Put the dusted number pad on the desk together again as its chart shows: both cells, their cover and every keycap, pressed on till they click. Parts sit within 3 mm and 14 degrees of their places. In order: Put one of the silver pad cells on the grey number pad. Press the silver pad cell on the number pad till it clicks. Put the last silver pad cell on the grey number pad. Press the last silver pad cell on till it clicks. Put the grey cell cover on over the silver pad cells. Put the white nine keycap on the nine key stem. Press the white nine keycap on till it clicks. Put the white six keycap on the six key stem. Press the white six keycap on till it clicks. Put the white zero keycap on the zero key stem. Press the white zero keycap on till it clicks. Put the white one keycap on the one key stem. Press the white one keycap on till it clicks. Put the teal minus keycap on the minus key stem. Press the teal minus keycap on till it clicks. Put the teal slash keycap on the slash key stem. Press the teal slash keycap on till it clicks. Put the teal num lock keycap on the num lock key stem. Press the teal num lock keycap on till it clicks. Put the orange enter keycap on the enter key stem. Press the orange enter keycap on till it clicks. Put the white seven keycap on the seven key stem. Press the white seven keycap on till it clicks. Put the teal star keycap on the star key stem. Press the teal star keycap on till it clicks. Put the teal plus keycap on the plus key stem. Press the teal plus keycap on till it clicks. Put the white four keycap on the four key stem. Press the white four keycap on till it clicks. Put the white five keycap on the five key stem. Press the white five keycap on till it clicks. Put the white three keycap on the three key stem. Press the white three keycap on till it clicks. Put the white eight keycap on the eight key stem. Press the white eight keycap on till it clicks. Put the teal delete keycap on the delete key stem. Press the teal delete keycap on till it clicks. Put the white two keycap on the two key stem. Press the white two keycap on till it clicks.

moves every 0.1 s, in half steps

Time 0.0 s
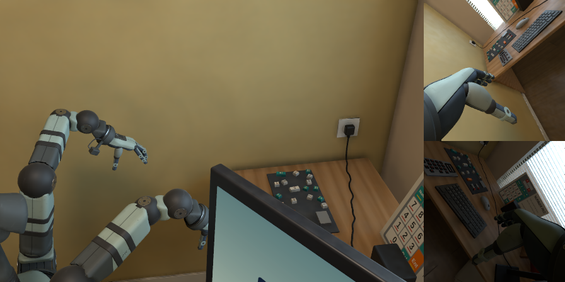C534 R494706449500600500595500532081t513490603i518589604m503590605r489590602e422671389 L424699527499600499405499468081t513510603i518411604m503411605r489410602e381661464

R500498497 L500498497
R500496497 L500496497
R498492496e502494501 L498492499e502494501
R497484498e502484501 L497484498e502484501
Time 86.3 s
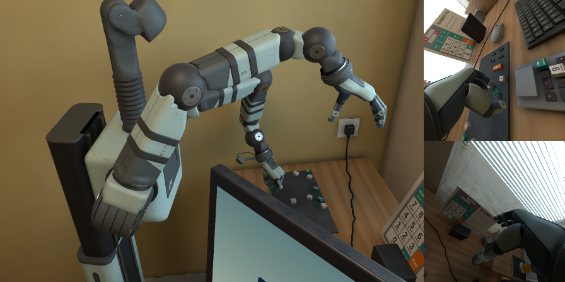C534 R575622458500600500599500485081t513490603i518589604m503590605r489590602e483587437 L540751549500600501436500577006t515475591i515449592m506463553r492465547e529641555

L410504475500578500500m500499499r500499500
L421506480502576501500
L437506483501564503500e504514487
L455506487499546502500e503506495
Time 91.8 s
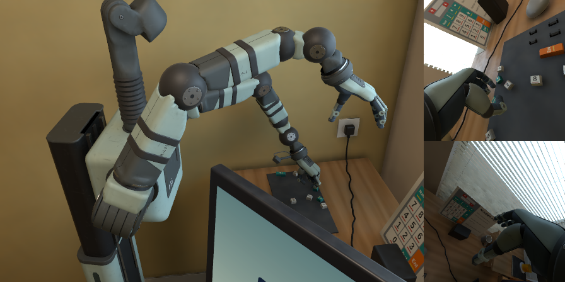C534 R575622458500600500599500485081t513490603i518589604m503590605r489590602e482587437 L577752554499600500419500559012t515478591i514444592m505463562r492466555e528646556

L538512527501454498500
L522516519501466498500
L513514511501478498500
L505508504500490500500
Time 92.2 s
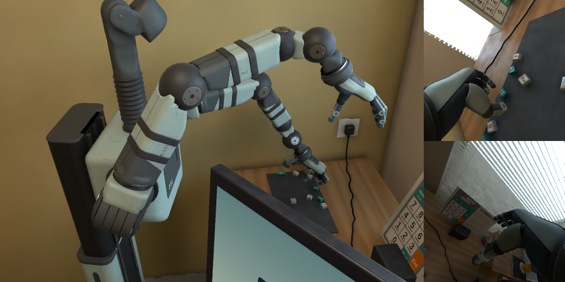C534 R575622458500600500599500485081t513490603i518589604m503590605r489590602e482587437 L583755559500600500407500536012t515478591i514444592m505463562r492466555e528648556

hold
hold
L496498498501500498500
hold
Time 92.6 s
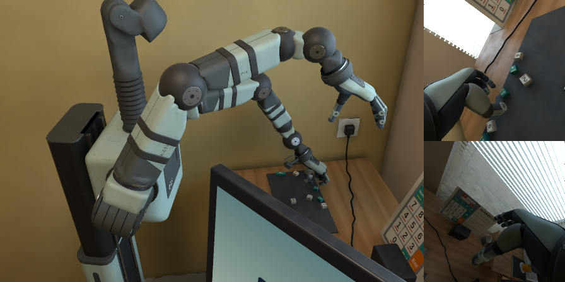C534 R575622458500600500599500485081t513490603i518589604m503590605r489590602e482587437 L583756559500600500406500534012t515478591i514444592m505463562r492466555e528649556

hold
L498508495500502500500
L500518491
L499522493500502500500
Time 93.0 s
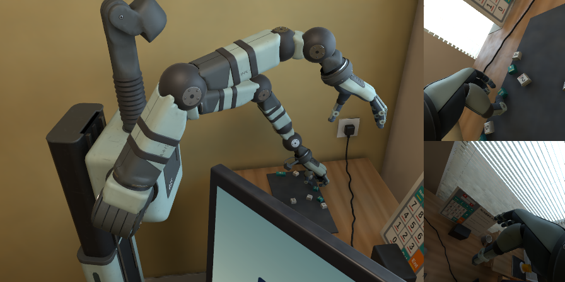C534 R575622458500600500599500485081t513490603i518589604m503590605r489590602e482587437 L584758559500600500406500535012t515478591i514444592m505463562r492466555e529651556

L500518496500502500500
L498514499
L496508498t500498500i500502500
Lt500495500i501505500
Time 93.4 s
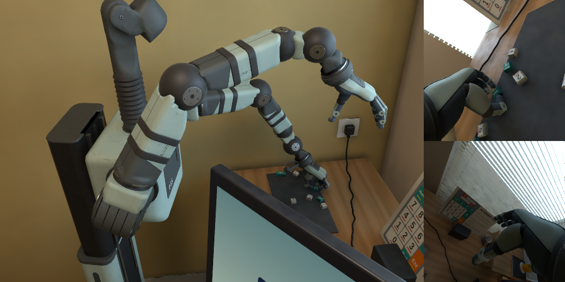C534 R575622458500600500599500485081t513490603i518589604m503590605r489590602e482587437 L584761558500600500407500536011t515477591i514444592m505463562r492466555e528655556

hold
Li501505500
Lt500502499i500501499
Lt500499498i500503498m500500499r500500499
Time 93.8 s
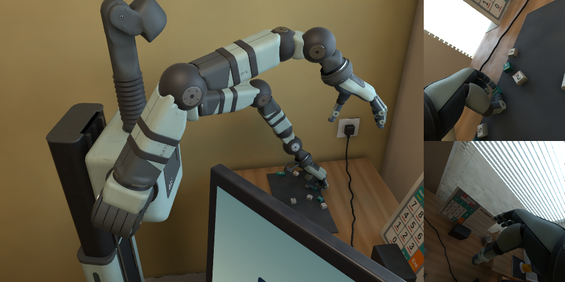C534 R575622458500600500599500485081t513490603i518589604m503590605r489590602e482587437 L584761558500600500407500536007t514475591i515448592m505463562r492466555e528655556

Lt501496497i501505497m500500497r500500497
Lt501494498
L498496499t501494498i501506498m500500497r500500498
L498486499t500494498m500500497r500500498
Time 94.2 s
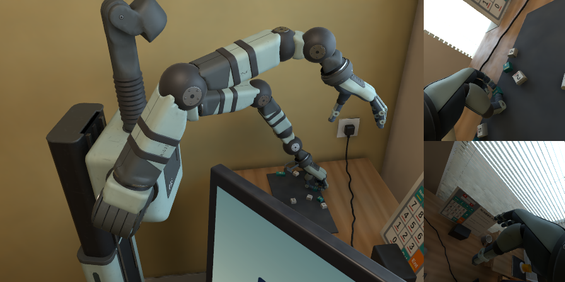C534 R575622458500600500599500485081t513490603i518589604m503590605r489590602e482587437 L584761558500600500407500536006t515475590i516449591m505463559r492466552e528655556

L495476497500502500500t500493498r500500498
L486462489500510500500i501507497m500500497r500500498
L470456479500520500500
L447456461500538500500t501493497m500500498r500500498
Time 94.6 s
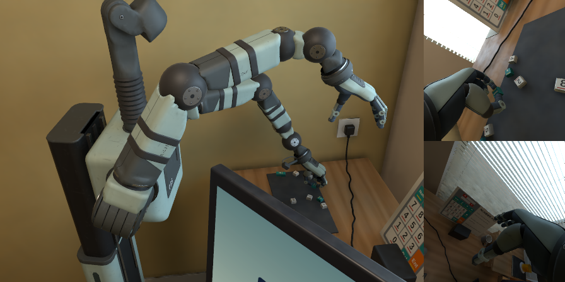C534 R575622458500600500599500485081t513490603i518589604m503590605r489590602e482587437 L581755556500600500409500542006t514475591i515449592m505463555r492466550e529648556

L424466446502556501500m500500498
L404480432502574501500
L391494426502586501500m500499498r500499498
L389500431500594500500
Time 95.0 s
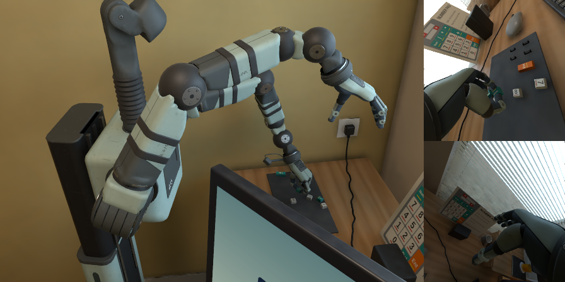C534 R575622458500600500599500485081t513490603i518589604m503590605r489590602e482587437 L563750543500600501440500580006t515475591i516449592m506463553r492466548e530641551

L392500439500596500500
L399500452499596502500
L407502467501596503500r500499500
L417502484502596501500
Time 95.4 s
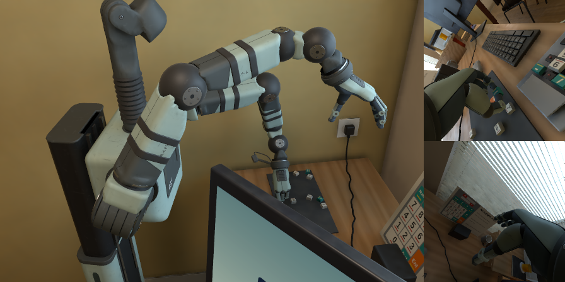C534 R575622458500600500599500485081t513490603i518589604m503590605r489590602e483587437 L543750533500600500505500600007t515475591i516449592m505462553r492465547e534643540

L427500500502596501500
L437500516501596503500
L445500531502596501500
L454502545500596500500
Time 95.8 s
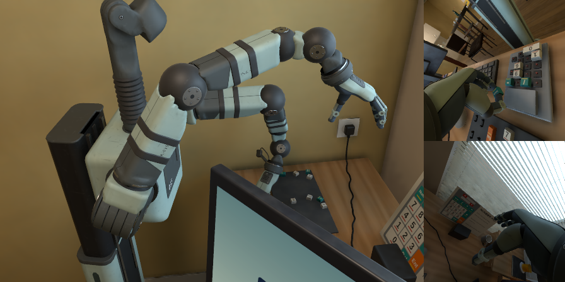C534 R575622458500600500599500485081t513490603i518589604m503590605r489590602e483587437 L530750535501600500567499574007t515475591i516449592m505462553r492464547e535647526

L461504553502592501500
L470506552502582501500
L476506546502568501500
L484506534500548500500
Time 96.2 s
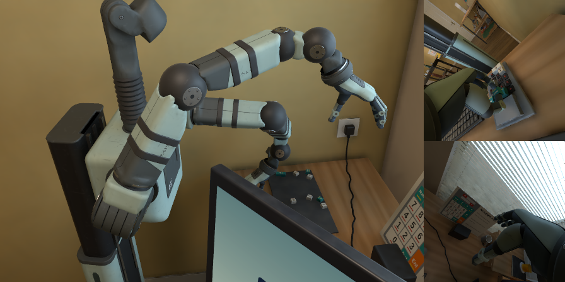C534 R575622458500600500599500485081t513490603i518589604m503590605r489590602e482587437 L523751546500600500597500523007t515475591i516449592m505462553r492464547e534653514

L490506522500530500500
L493504510500516500500
hold
hold
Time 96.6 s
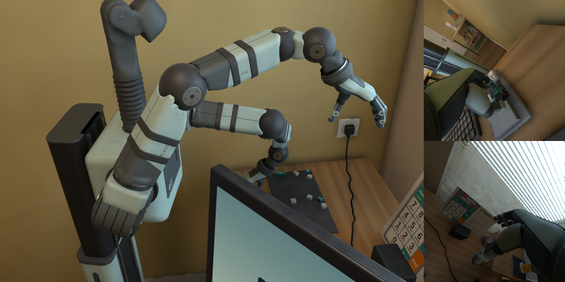C534 R575622458500600500599500485081t513490603i518589604m503590605r489590602e482587437 L522752549500600500600500509007t515475591i516449592m505462553r492464547e533656510

hold
L498504499501496498500
L498510499501492498500
L498514499
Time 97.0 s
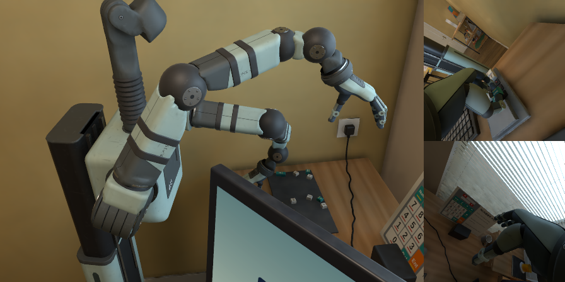C534 R575622458500600500599500485081t513490603i518589604m503590605r489590602e483587437 L522754549500600500599500512007t515475591i516449592m505462553r492464547e534656511

L496512498
L496510498
L498506499t501495498i500505498
Lt500498499i500502499
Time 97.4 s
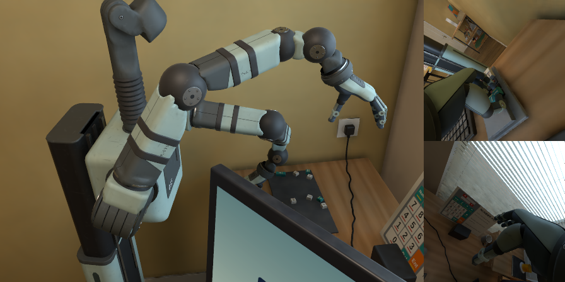C534 R575622458500600500599500485081t513490603i518589604m503590605r489590602e483587437 L522756549500600500599500512007t515475591i515449592m505462553r492464547e534658512

Lt500501500i500499500
hold
Lt500501500i500499500
Lt500502500i500499500
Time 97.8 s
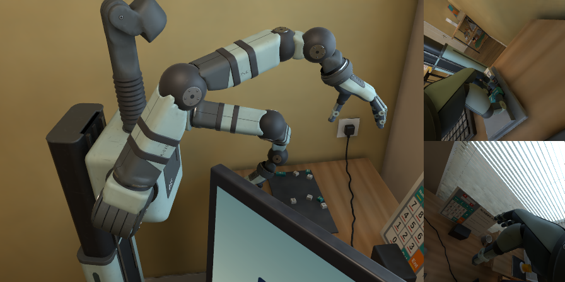C534 R575622458500600500599500485081t513490603i518589604m503590605r489590602e483587437 L522756549500600500599500512009t515476591i515448592m505462553r492464547e534658512

Li500498500
L497492496t500501500i500497500m500501502r500501502
L497488496t500498500i500503500m500502510r500502508
Lt500495500i500506500r500502508
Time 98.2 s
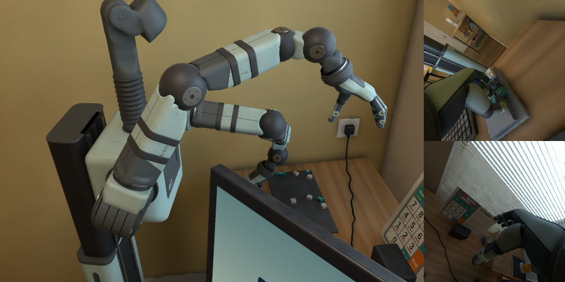C534 R575622458500600500599500485081t513490603i518589604m503590605r489590602e483587437 L522755549500600500599500512008t515476591i515448592m506464559r492466552e534657512

L498496499t500495500
Lt500496500i501506500
Li501506500
Lt500498500i501506499
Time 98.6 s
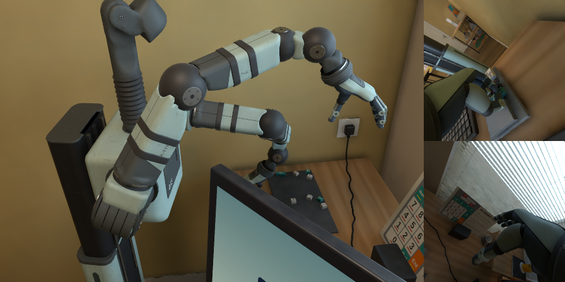C534 R575622458500600500599500485081t513490603i518589604m503590605r489590602e483587437 L522755549500600500599500512000t515471591i516455592m506464562r492466555e534657512

Lt500497500
Lt500496499
L498500499t500495500
L498506499t500495500
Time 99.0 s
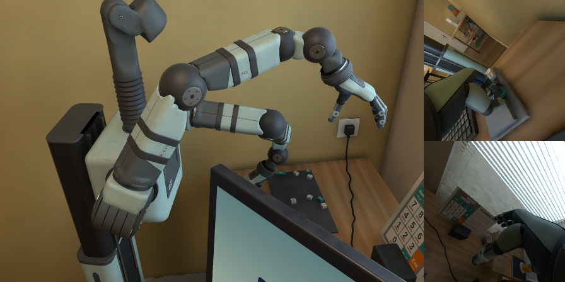C534 R575622458500600500599500485081t513490603i518589604m503590605r489590602e483587437 L522755549500600500599500512000t515468591i516458592m506464562r492466555e534657512

L498512499t500495500
L496514498t500498499i500502499
L496518498t501497498i501505498m500500498r500500498
L496518498t501495497i501507497m500500497
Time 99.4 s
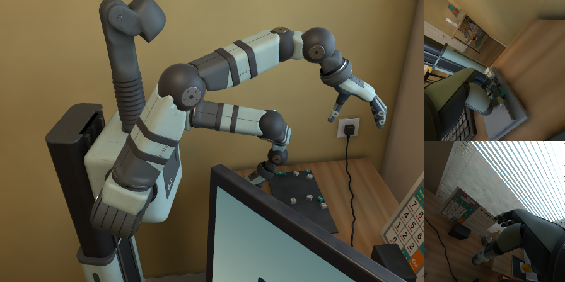C534 R574622458500600500599500485081t513490603i518589604m503590605r489590602e483587437 L522756549500600500599500512000t515467589i517458590m506464561r492466554e534658513

L498516499i501506497r500500497
Lm500500497
Lm500500497r500500498
L499512497r500500498
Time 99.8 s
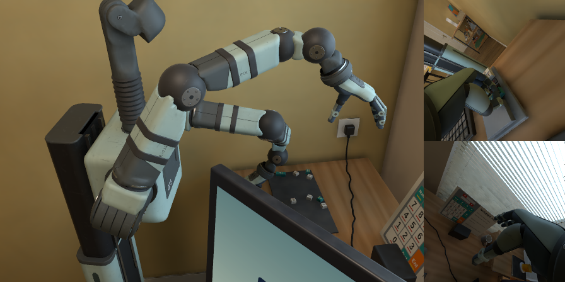C534 R574622458500600500599500485081t513490603i518589604m503590605r489590602e483587437 L522756549500600501599500512000t514467589i517459589m506464558r492466552e534658513

L499500497m500500497r500500498
L499486497498498499500m500500498r500500498
L504478495500490500500t501498499i500500499m499500500r499500500
L513476491500480500500t500505502i499492501m500500504r500500503
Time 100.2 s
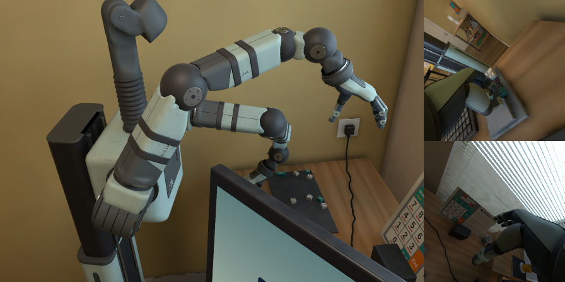C534 R575622458500600500599500485081t513490603i518589604m503590605r489590602e483587437 L523754549500600501599500517000t514467590i516458590m505464556r491466550e534656513

L525480481500464500500t500510502i498486501r500500505
L537482473498448499500t500510502i498487501
L551488467500430500500m500500502r500500503
L558496461500418500500t500503499m500500503r500500501
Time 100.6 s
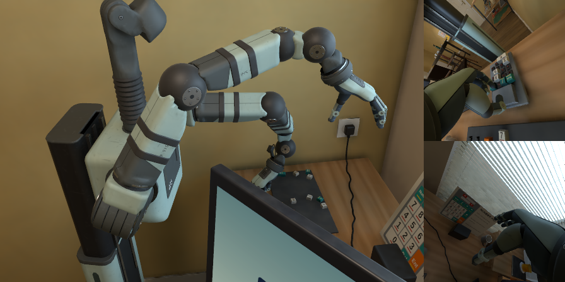C534 R575622458500600500599500485081t513490603i518589604m503590605r489590602e482587437 L532751543500600501583500555010t514477592i514444592m506464560r492466555e535650525

L565498458498412499500
L565496456498410499500
L565498456498412499500
L563504457498414499500
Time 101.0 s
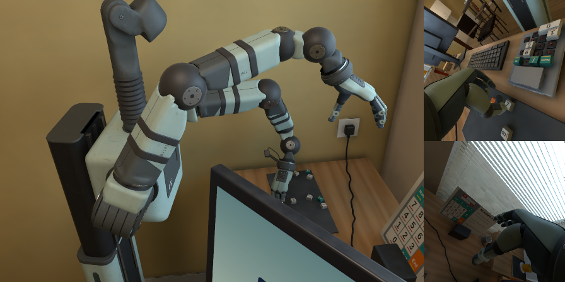C534 R575622458500600500599500485081t513490603i518589604m503590605r489590602e482587437 L547752535500600500534500594011t514477591i514443592m506464562r492466555e534647540

L555510464498424499500
L545512471500436500500
L531514477500454500500
L519512484499470497500
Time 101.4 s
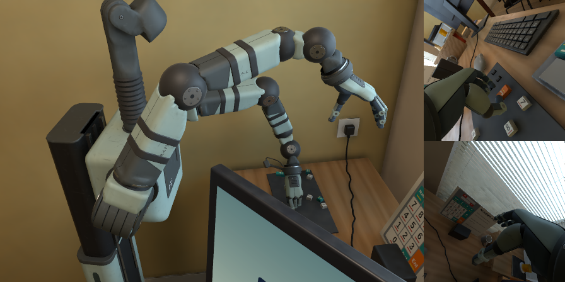C534 R575622458500600500599500485081t513490603i518589604m503590605r489590602e482587437 L556755529499600500493500600011t514477591i514443592m506464562r492466555e533647544

L506508492501486498500
hold
hold
hold
L494508495498502499500
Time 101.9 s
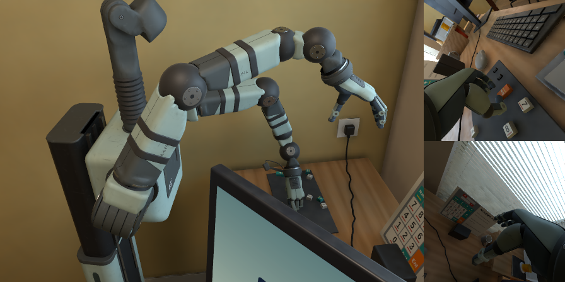C534 R575622458500600500599500485081t513490603i518589604m503590605r489590602e482587437 L556755529500600501489499599011t514477591i514443592m506464562r492466555e533648544

L491518491498504499500
L493522492500504500500
L495518496
L496514498
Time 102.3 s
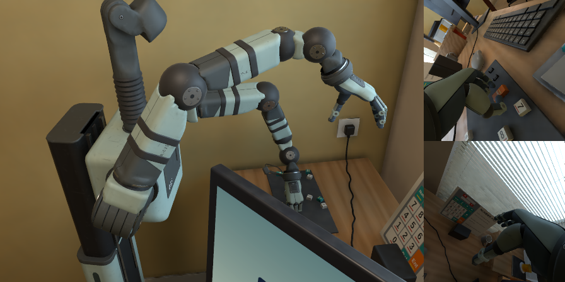C534 R575622458500600500599500485081t513490603i518589604m503590605r489590602e482587437 L555760528500600500491500600011t514477591i514443592m506464562r492466555e533652543

L498508499t500498500i500502500
Lt500495500i500505500
hold
Li500505500
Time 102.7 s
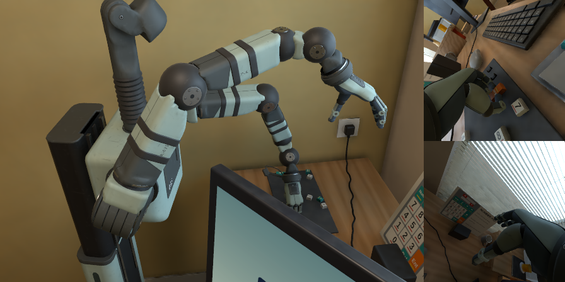C534 R575622458500600500599500485081t513490603i518589604m503590605r489590602e482587437 L556761528500600500491500600006t514474591i515447592m506464562r492466555e533653544

Lt500501500i500501500
Lt500501499i500502499
Lt501498498i501504498m500500498r500500498
Lt501495497i501506497m500500497
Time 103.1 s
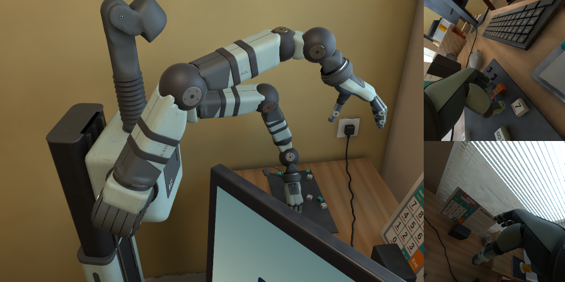C534 R575622458500600500599500485081t513490603i518589604m503590605r489590602e482587437 L556761528500600500491500600006t514475590i515448592m506464562r492466555e533653544

Lr500500497
L498488499t500493498i501506498m500500497
L496476500r500500498
L485464499i501507497m500500497r500500498
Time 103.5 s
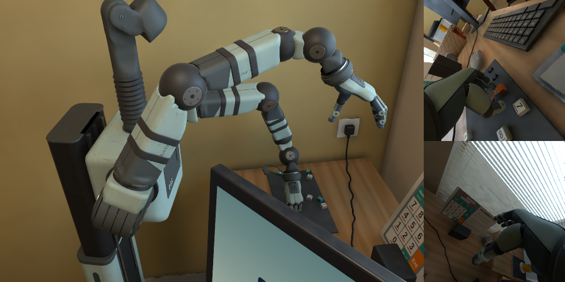C534 R575622458500600500599500485081t513490603i518589604m503590605r489590602e482587437 L555759528500600500491500600006t514474590i515448592m506464558r492466552e533651544

L471458501r500500498
L448460506
L427468509t501493497m500500497r500500498
L405482514
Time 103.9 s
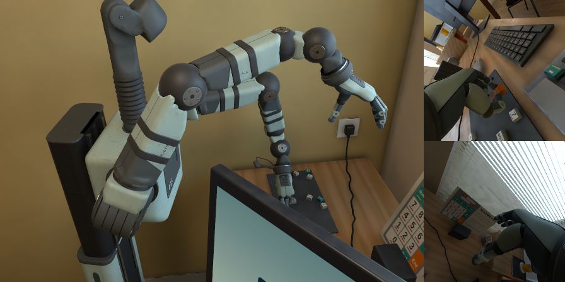C534 R575622458500600500599500485081t513490603i518589604m503590605r489590602e482587437 L546751529500600500491500600006t514474591i515449592m506464555r492466550e533641542

L388494515
L381500516m500499499r500499499
L382502514
L396506514
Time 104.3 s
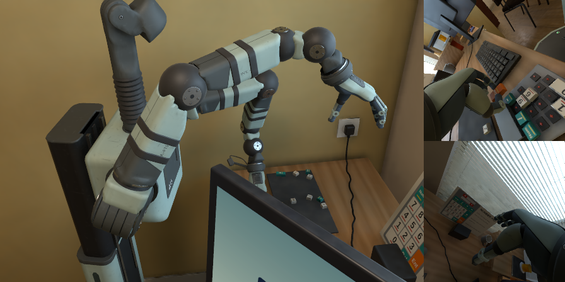C534 R575622458500600500599500485081t513490603i518589604m503590605r489590602e483587437 L522751531500600500491500600006t514474591i515449592m506463553r492466548e532641546

L413508511502500501500
L437508507r500499499
L458506504
L479502501
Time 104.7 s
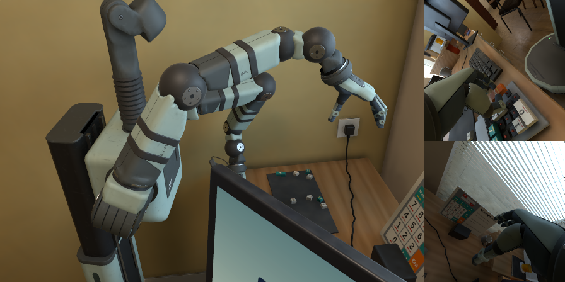C534 R575622458500600500599500485081t513490603i518589604m503590605r489590602e483587437 L509752533500600500491500600006t515474591i515449592m506463553r492465548e531646550

L491500500
hold
hold
L499508497500498500500
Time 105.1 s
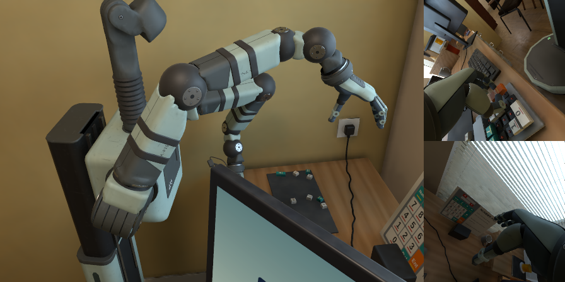C534 R575622458500600500599500485081t513490603i518589604m503590605r489590602e483587437 L507753533500600500491500600006t515474591i515449592m506463553r492464547e531647550

L499516497
L498518499500498500500
L498514499
L498508499
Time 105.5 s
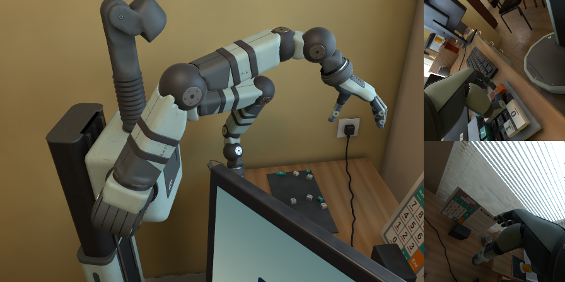C534 R575622458500600500599500485081t513490603i518589604m503590605r489590602e483587437 L507756533500600500490500599006t515474591i515449592m506463553r492464547e531650551

L498504499t501495498i501505498r500499500
L499502497t500498499i500502499r500499500
Lt500501500i500499500r500501500
Lr500501500
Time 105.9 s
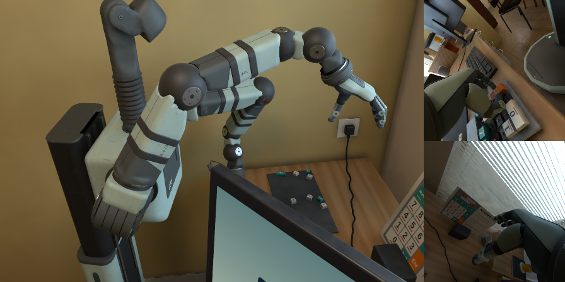C534 R575622458500600500599500485081t513490603i518589604m503590605r489590602e483587437 L507757533500600500490500599007t515475591i515448592m506463553r492464547e531651551

Lt500501500i500498500
Lt500502500
Li500498500m500500501r500500501
L496490498t499500500m500501505r500501504
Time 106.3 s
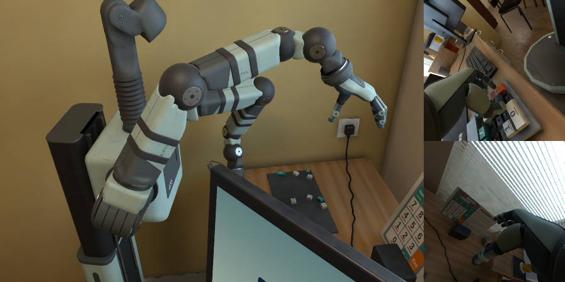C534 R575622458500600500599500485081t513490603i518589604m503590605r489590602e483587437 L507757533500600500490500599010t515477591i515446592m506463554r492465548e531651551

L498484499t500498500i500502500m500501509r500502508
L498488499t500495500i500506500r500501507
Lt500495500
Li501506500
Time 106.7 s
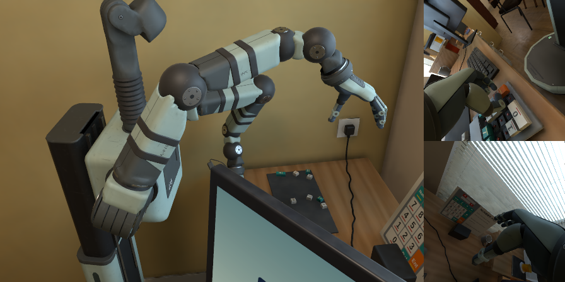C534 R575622458500600500599500485081t513490603i518589604m503590605r489590602e483587437 L507755533500600500490500599003t514473591i515451592m506464562r492466555e531649551

Li501506500
Lt500499500i501506499
Lt500497500
Lt500496499
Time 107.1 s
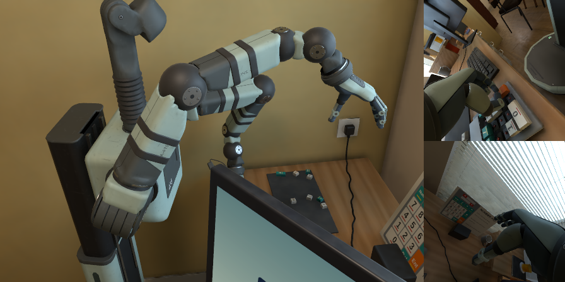C534 R575622458500600500599500485081t513490603i518589604m503590605r489590602e483587437 L507755533500600500490500599000t514470591i516457592m506464562r492466555e531649551

Lt500495500
L498504499t500495500
L498512499t500495500
L498516499t500498499i500503499
